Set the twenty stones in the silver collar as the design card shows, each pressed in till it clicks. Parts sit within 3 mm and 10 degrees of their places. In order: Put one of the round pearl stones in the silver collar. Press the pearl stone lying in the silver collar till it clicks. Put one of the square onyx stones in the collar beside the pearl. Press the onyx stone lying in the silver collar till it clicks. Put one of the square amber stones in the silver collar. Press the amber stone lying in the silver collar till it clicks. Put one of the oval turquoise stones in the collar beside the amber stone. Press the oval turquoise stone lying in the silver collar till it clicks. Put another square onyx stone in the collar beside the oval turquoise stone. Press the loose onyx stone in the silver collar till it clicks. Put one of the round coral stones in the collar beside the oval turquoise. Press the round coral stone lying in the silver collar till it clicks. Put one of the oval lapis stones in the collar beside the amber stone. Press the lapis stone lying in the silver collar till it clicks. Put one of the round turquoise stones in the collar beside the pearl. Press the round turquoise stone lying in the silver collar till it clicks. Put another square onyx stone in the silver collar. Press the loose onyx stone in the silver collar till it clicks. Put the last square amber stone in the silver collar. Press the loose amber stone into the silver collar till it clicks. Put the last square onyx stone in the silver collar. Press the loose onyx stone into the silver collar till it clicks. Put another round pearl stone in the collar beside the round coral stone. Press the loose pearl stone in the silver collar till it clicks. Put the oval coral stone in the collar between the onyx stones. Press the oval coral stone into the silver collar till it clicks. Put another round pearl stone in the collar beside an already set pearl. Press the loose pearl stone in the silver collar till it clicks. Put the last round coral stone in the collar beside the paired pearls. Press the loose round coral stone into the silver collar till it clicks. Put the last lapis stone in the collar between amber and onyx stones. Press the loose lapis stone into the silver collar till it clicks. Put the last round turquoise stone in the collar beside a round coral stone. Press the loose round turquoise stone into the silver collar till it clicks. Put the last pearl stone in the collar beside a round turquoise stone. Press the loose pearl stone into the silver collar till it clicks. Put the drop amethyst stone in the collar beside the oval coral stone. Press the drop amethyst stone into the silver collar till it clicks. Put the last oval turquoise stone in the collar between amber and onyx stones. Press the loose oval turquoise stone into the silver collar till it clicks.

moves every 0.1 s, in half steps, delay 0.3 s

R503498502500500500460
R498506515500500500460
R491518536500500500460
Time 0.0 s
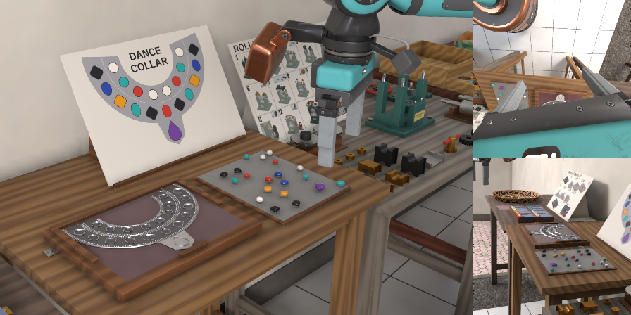C526 R535595444500600500455500410110

R481534565500500500460
R471548592500500500460
R466558612500500500477
R462562619
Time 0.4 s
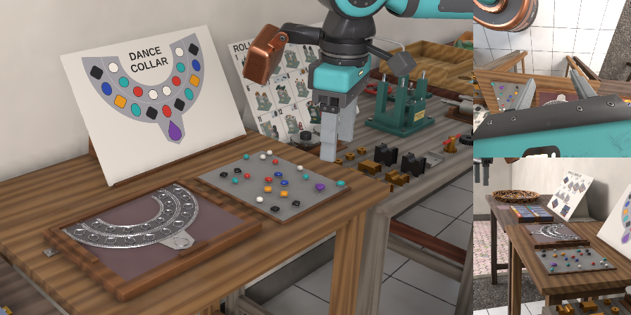C526 R535596446500600500456500410068

R463566622
R463566622
R463568622
R463568622
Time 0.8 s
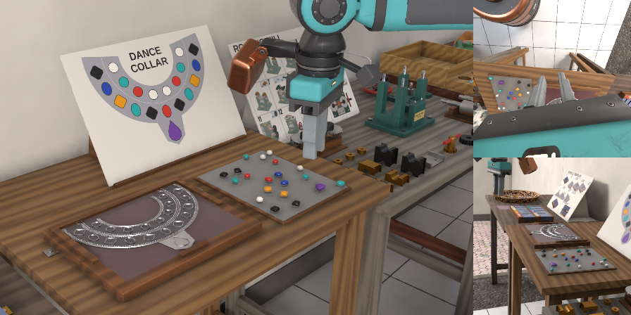C526 R528607466501600499456500410025

R463568622
R464570620
R463574617
R464576615
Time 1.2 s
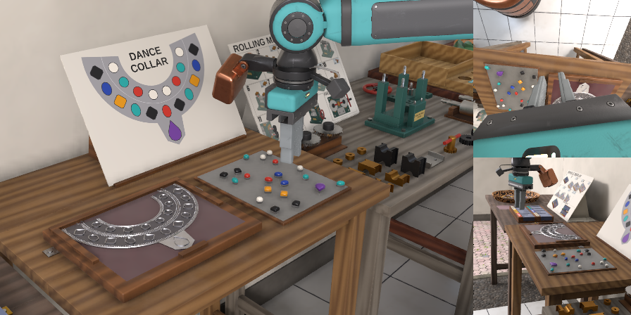C526 R521619486501600499456499410025

R464578611
R467580603
R473574588
R481564565
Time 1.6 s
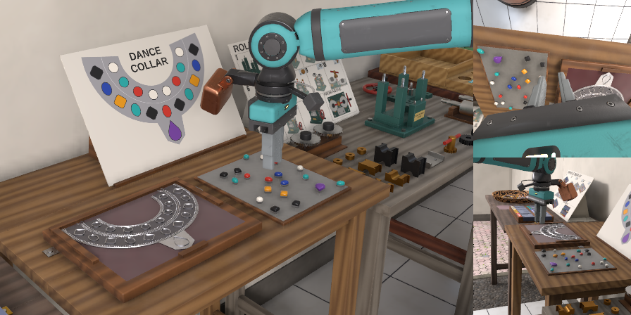C526 R514632506500600499456499410025

R489544540
R495524520
hold
hold
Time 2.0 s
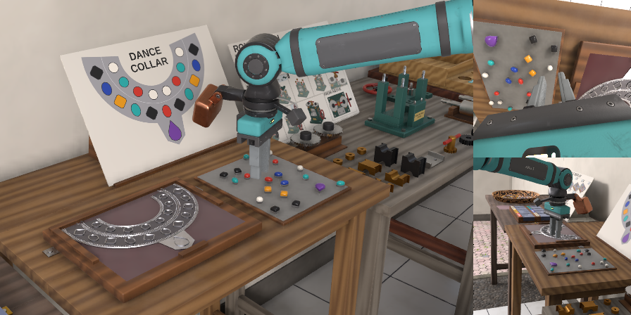C526 R510645520500600499456500410025

hold
hold
hold
R503494499
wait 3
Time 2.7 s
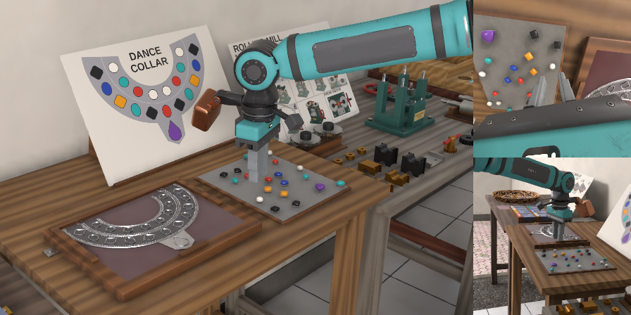C526 R509647522500600500456500410025

R503500499
R505512496
R509528492
R509538492
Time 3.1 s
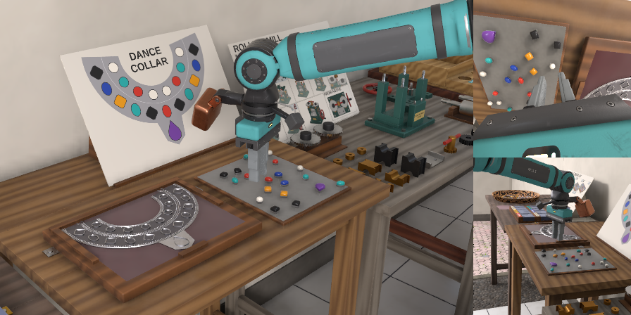C526 R509646522500600500456500410025

R507540495
R504526498
hold
hold
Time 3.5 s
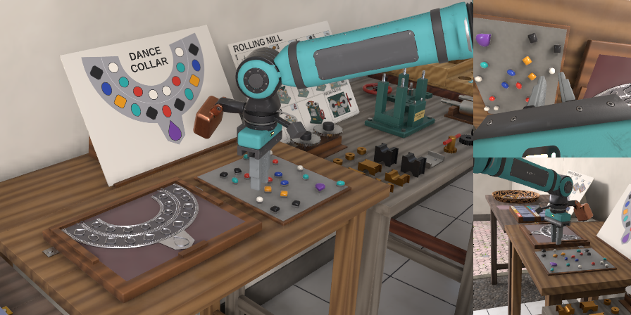C526 R510651521500600500456500410025

hold
hold
R502514501
R502526501
R502530501
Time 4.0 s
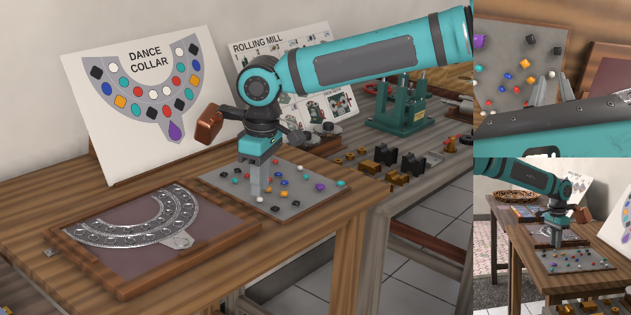C526 R510654521500600500456500410025

R503522499
hold
R503504499
hold
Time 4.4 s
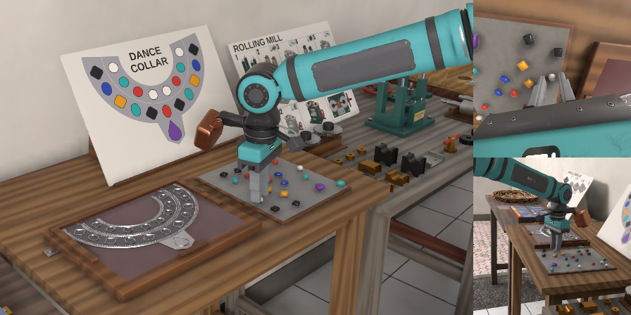C526 R510658521500600500456500410025

R500498500500500500476
hold
hold
hold
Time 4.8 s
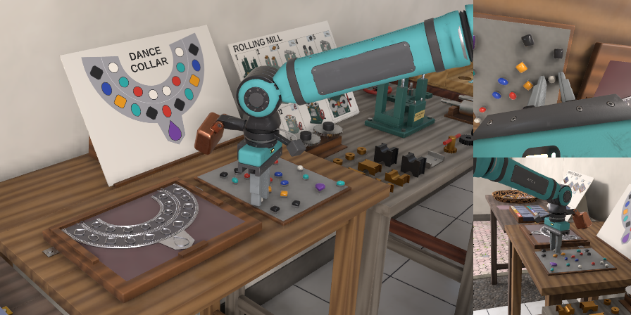C526 R511659521500600500456500410023

R503494499
R503478499
R503462499
R502464501
hold
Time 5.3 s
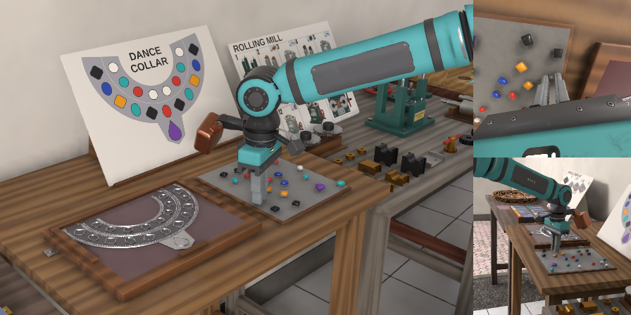C526 R510659521500600500456500410012

hold
hold
hold
R482480499
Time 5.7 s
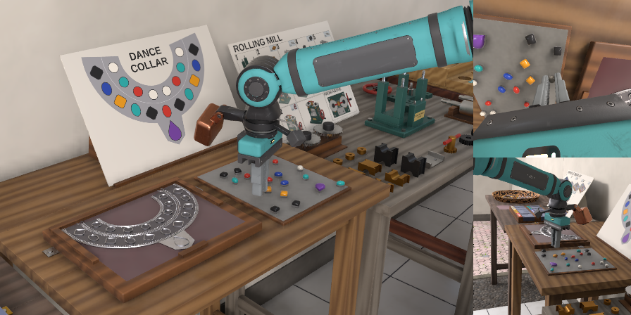C526 R510654521500600500456500410012

R455462498
R412454496
R379458493
R358472495
R350484493
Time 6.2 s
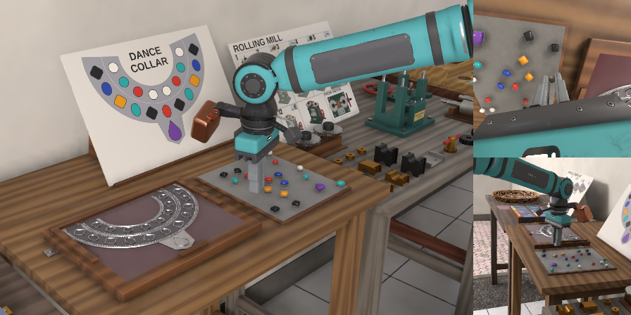C526 R509653521500600500456500410012

R352498494
R361510494
R387522496
R417526496
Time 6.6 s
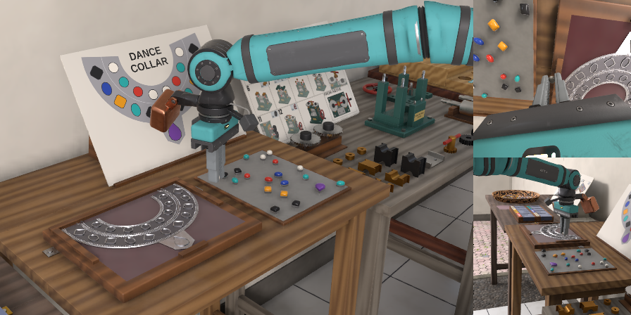C526 R485646520501600500456500410012

R454518497
R479508500
hold
hold
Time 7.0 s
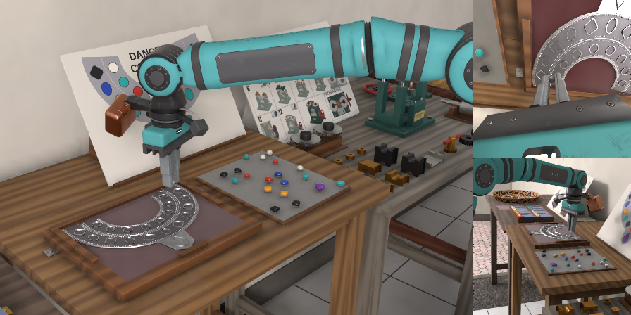C526 R464650519501600500456500410012

hold
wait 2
R503496502
hold
hold
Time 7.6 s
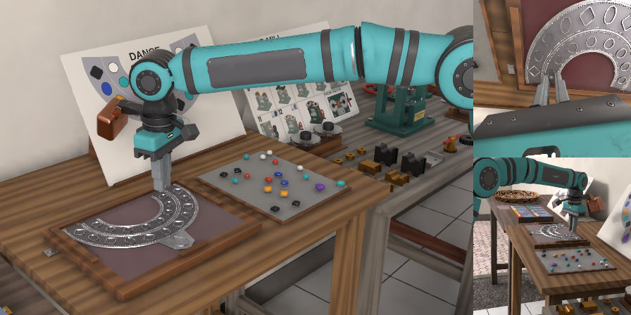C526 R461651519500600500456500410012

R503504502
R503510502
R503516502
R503518499
R503516499
R503512499
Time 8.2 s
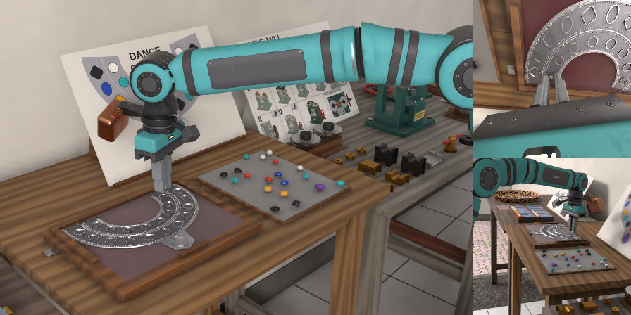C526 R462652519500600500456500410012

hold
hold
hold
R502498501500500500510
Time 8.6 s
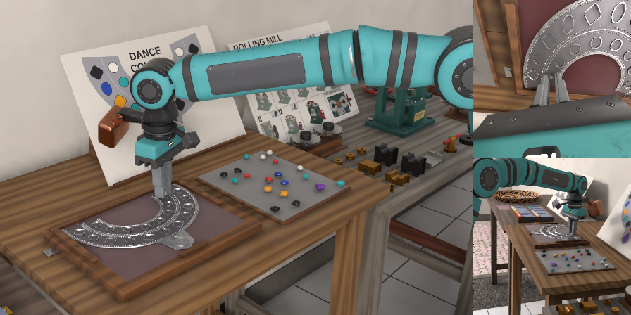C526 R462655519500600500456500410012

R502498501500500500507
hold
hold
R502494501
R502482501
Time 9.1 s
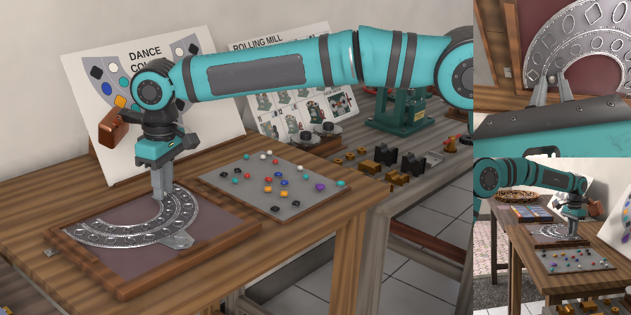C526 R462656519501600500456500410019

R503470502
R504472500
R504482500
hold
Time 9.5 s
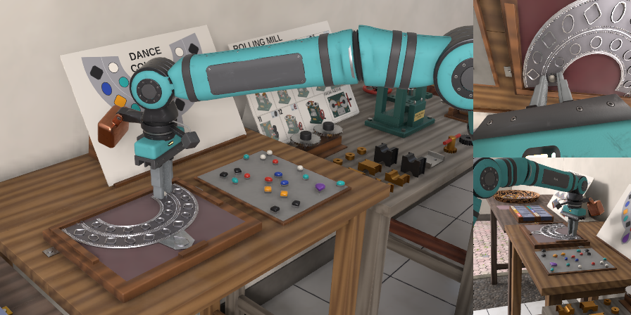C526 R461654519501600500456500410019

hold
R502496501499500502481
hold
hold
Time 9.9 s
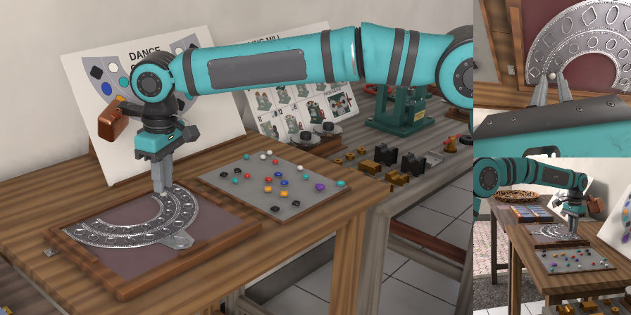C526 R462652519501600500456500410019

hold
R502502501
R502510501
R502514501
hold
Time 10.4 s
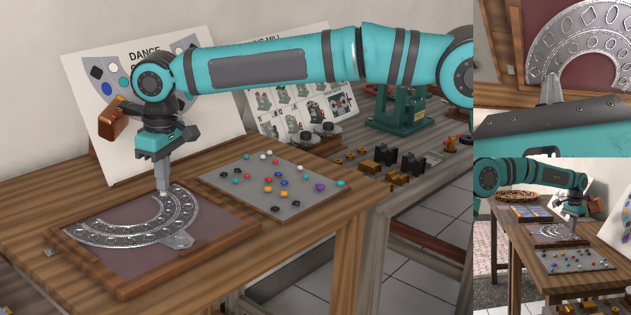C526 R462652519500600500456500410000

hold
hold
R503504499
R503506499
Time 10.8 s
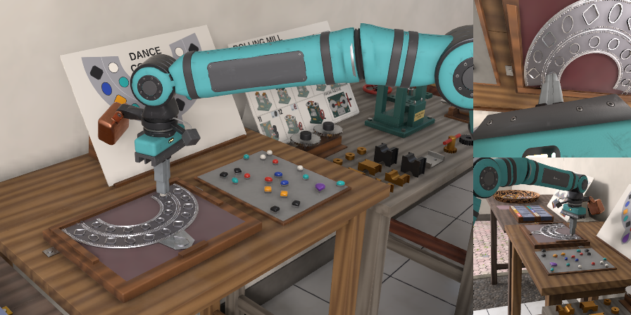C526 R462654519500600500456500410000

R503514499
R502520501
R502522501
R502520501501500498500
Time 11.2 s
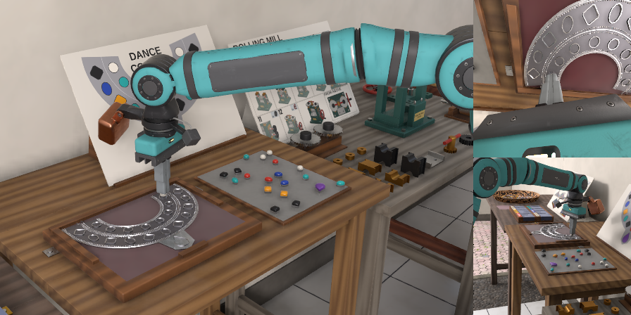C526 R462654519500600500456500410000

hold
hold
hold
R502496501
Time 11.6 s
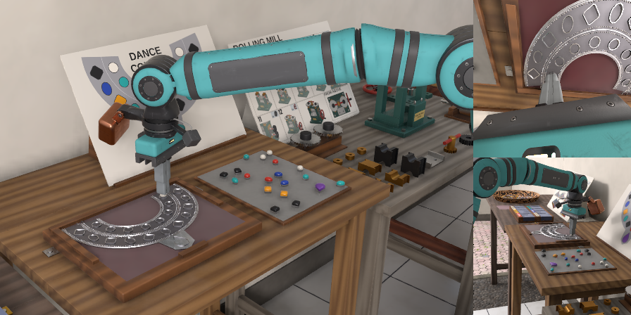C526 R462654519499600500456500410000

R505476503500500500526
R519462515
R537452532
R562458556
R580474578500502500500
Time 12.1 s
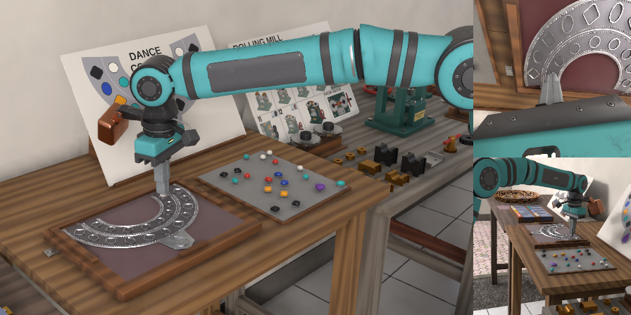C526 R461654519500600500456500410006

R593486592
R598498595
R595512591500502500500
R586526583
